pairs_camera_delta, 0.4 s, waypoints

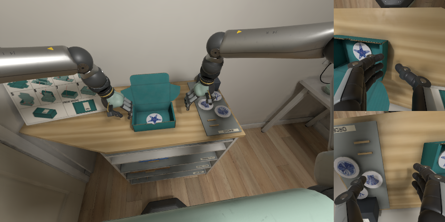R 165 -38 681, -2 60 80, -99 8 -9, 108, tips 0 -64 145, 23 62 147, 0 62 147, -23 62 146. L -207 15 648, 21 58 79, -97 23 9, 26, tips 0 23 145, 23 -21 147, 0 -21 147, -23 -21 147. Base. Head -8 50. Camera 610, 0 -64 -77

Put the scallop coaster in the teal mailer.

R: position x=+73 y=-31 z=+85 rotation rx=-0.6 ry=+0.4 rz=-0.4 grip=+1 thumb thumb_x=+0 thumb_y=+1 thumb_z=+0 index index_x=+0 index_y=+0 index_z=+1 middle middle_x=+0 middle_y=+1 middle_z=+0 ring ring_x=+0 ring_y=+0 ring_z=+0 | L: position x=+0 y=+0 z=+0 grip=+1 thumb thumb_x=+0 thumb_y=+0 thumb_z=+0 index index_x=+0 index_y=+0 index_z=+0 middle middle_x=+0 middle_y=+0 middle_z=+1 ring ring_x=+0 ring_y=+0 ring_z=+0 | base forward=+0 left=+0 turn_left=+0.0 | head pan=+0.1 tilt=+0.0
